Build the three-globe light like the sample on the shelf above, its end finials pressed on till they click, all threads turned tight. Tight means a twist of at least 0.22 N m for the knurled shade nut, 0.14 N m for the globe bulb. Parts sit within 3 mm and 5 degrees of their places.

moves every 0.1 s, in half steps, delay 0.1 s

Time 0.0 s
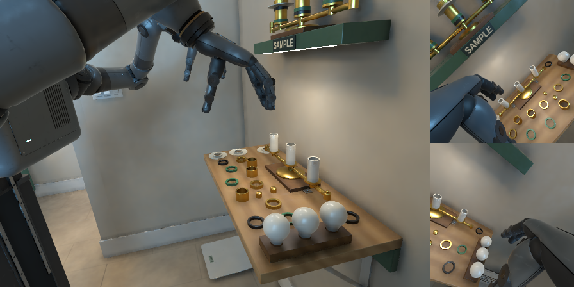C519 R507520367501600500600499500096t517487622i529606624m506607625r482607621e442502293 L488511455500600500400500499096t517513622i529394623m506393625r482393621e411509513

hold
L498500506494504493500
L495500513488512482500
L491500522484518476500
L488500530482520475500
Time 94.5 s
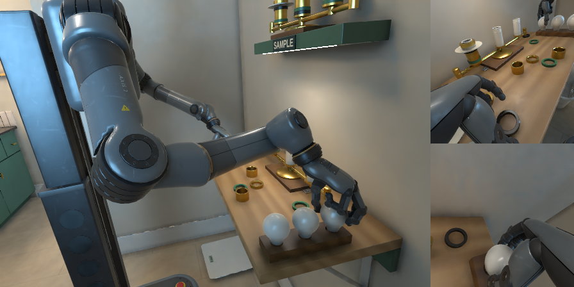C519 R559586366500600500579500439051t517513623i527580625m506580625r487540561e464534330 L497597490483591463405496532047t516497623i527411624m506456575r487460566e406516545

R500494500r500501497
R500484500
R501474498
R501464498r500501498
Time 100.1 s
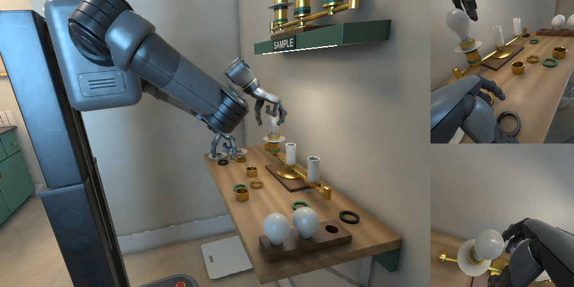C519 R541558469501600501599499485058t516512623i528591625m506582624r487542556e499529386 L498597490483592463406496532047t516497623i527411624m506456575r487460566e407516546

R424500536t500493500i500499500m500507500r500499505
R450504564i500504500r500498506e500486552
R481502581r500499506e523452570
R522500572t501499500r500499505e537430561
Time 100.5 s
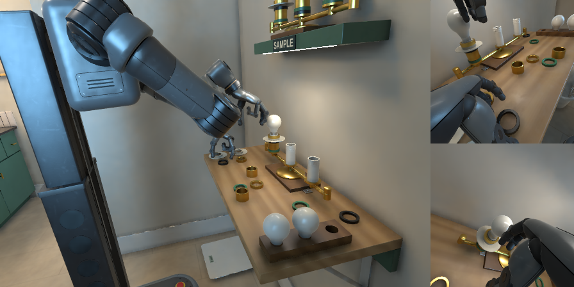C519 R528558478501600500599499486066t516505624i527587625m506589625r487541561e497529392 L497597491483591463405496532047t516497623i527411624m506456575r487460566e407516546

R556500552500500500500r500500504e535432545
R574498526e522456524 L501500498
R573498502e516478504
R564502470e516492476 L502500496
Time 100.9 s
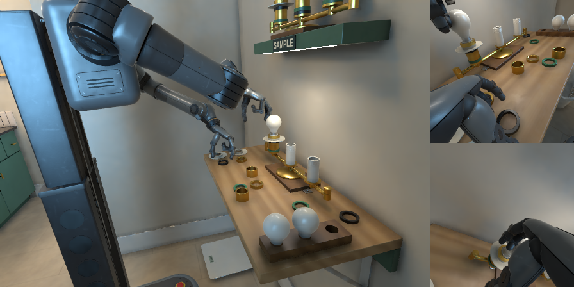C519 R539558491501600500599499487067t517504624i527589625m506586624r487540566e504515403 L497597491483591463405496532047t516497623i527411624m506456575r487460566e407516546

R550504443m500506501e517502453
R530504417
R499504413
R474502426m500495500
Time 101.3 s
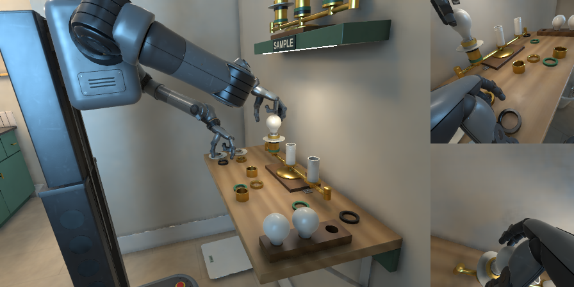C519 R547558480501600500599499487072t517504624i528591625m506594625r487540566e507517390 L498598490483591463405496532047t516497623i527411624m506456575r487460566e407516545

R455502451m500497500 L497498503
R440502482i499494501
R429504509i499493501e490514504 L498500506
R424502538i499491501
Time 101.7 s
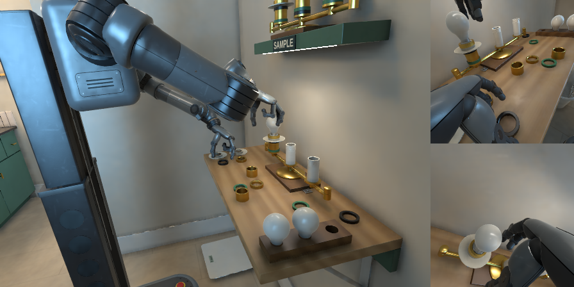C519 R538558469502600500599498484072t517504623i528596624m506590625r487540566e505521384 L498597490483592463406496533047t516497623i527411624m506456575r487460566e407515546

R430500564i499490501 L498502504
R471502581i500498500e490490572
R509502586i500502500e505460576
R548500557e513454551 L502498496
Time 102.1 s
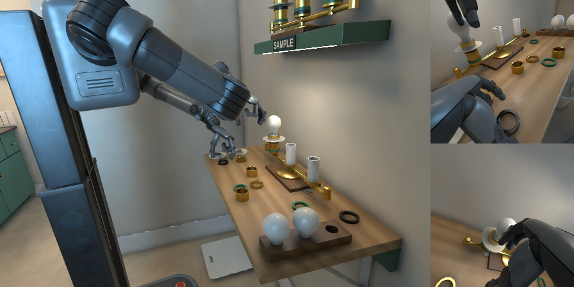C519 R528559485501600500599499486067t517504623i527586625m506590625r487540566e504518400 L497598491483591463405496532047t516497623i527411624m506456575r487460566e407515546

R575500518e514468519 L502498494
R579500492i500501500e513482495 L502498494
R571500475e515488480
R552502448m500507500 L501500498
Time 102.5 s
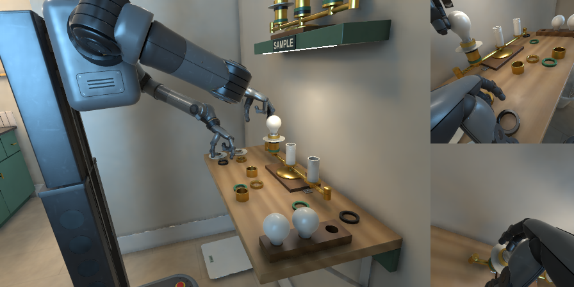C519 R540559491500600501599500488065t517504623i527588625m506583624r487540566e506513403 L497597491483591463405496532047t516497623i527411624m506456575r487460566e407516546

R529502421m500508500
R506502407
R483502417m500494500 L499496491
R458502444m500496500
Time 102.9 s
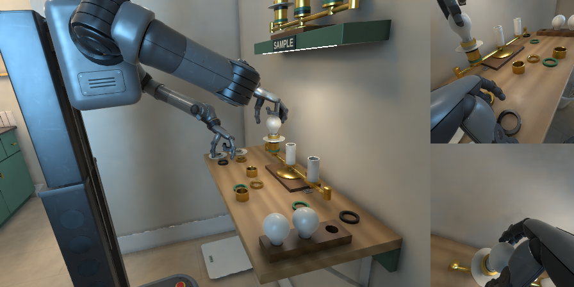C519 R547559476501600501599499487072t517504624i528594625m506593624r487540566e508516387 L498597490483591463405496532047t516497623i527411624m506456575r487460566e407516545

R439502475i499494500e495516470 L495500507
R427502504e492514499 L496502509
R424502527i499493500m500499500e487514525 L498500506
R438502561i499494500e485506557
